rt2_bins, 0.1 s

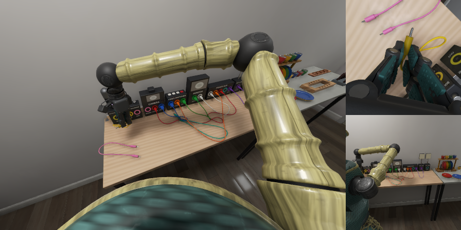R 480 267 991, -6 5 -100, 70 72 -1, 11. Base. Head 5 46. Camera 131 6 1415, 70 6 -72, 8 -100 0

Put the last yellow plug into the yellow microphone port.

0 131 133 128 129 129 98 255 128 128 128 128 128
